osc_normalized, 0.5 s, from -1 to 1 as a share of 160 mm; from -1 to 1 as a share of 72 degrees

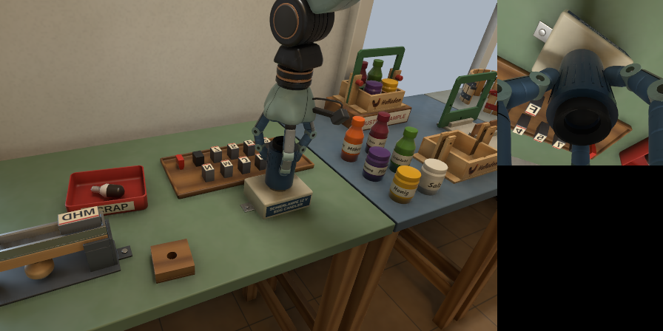R 440 293 101, 1 0 -100, -40 92 0, 48, tips 0 -30 146, 29 16 146, -28 17 146. Base. Camera -115 437 453, 83 -12 -55, -10 -99 6

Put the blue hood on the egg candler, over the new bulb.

[-0.010, 0.000, -0.004, 0.008, 0.003, -0.778, 0.53, 0.000, 0.000, 0.000, 0.000, 0.000, 0.000, 0.000, 0.000, 0.000, 0.000, 0.000, 0.000]
